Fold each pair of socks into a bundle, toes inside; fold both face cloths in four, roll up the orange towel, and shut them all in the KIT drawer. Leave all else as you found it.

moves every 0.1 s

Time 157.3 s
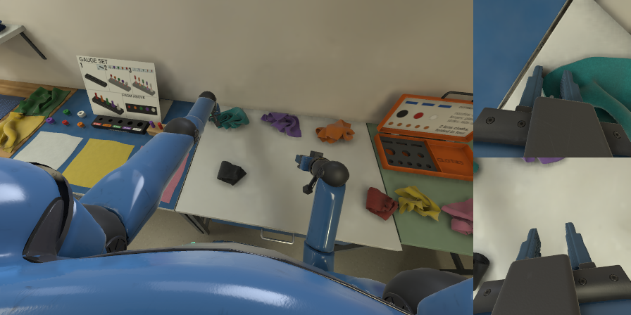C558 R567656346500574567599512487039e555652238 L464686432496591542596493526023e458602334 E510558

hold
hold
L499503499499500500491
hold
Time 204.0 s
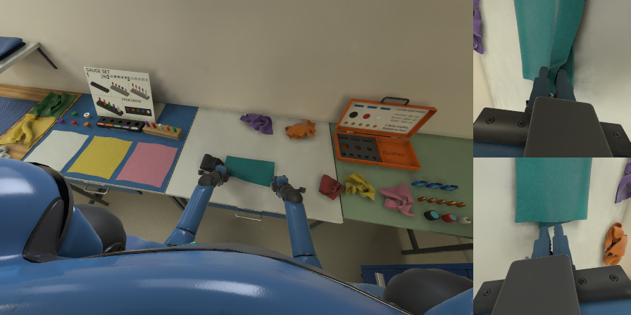C558 R550715351490571570490429570008e554652233 L487715364533571563467571437019e448652252 E510558

R500498497500500500512 L499498498
R501496491 L497495493
R502493487500500500514 L494493489500500500503
R503491487499501501500 L492491488
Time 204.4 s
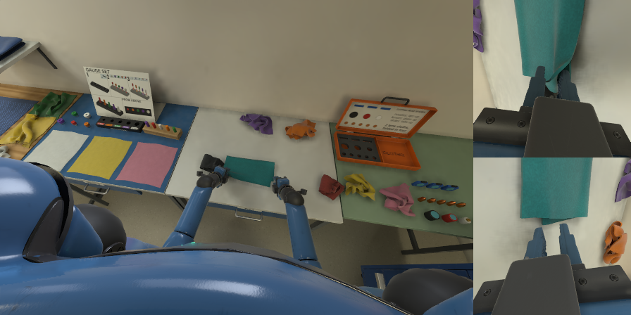C558 R550713347490571570490429570023e554652229 L485714361533571563467571437022e447652249 E510558

R505491490498503502500 L492491489
R506493494496507504500 L493491492499500501500
R506495497494509506503 L494492494498500501500
R507494499494509506500 L494492497498500501500
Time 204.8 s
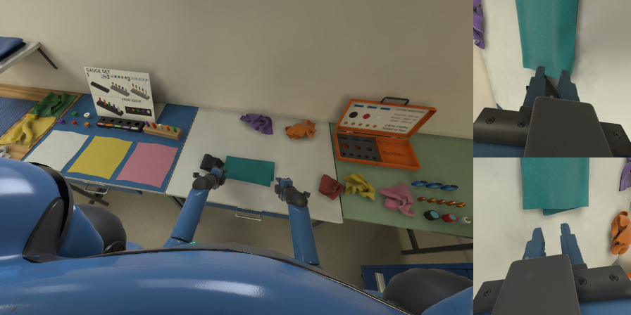C558 R553710344492574566501433575026e554652227 L482709357532572562467569436022e446652244 E510558

R507494499494510506500 L495493497498500501503
R506495499494510506500 L495493497498500501500
R505495499494510506503 L495493497498500501500
R504495499493510506500 L496493498498500501500
